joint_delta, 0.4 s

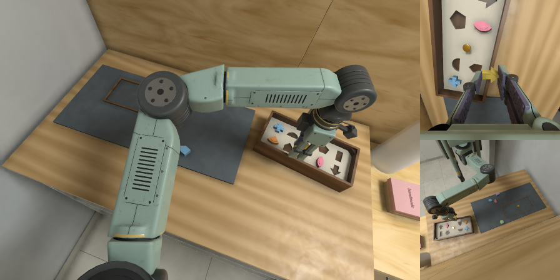R joints -19 105 83 92 74 96 12, 690 -255 114, -1 0 -100, -100 -6 1, 31. Torso joints 617. Base. Camera 321 -78 660, 48 12 -87, 33 -94 5

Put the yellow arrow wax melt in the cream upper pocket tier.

R684496533320523509604494
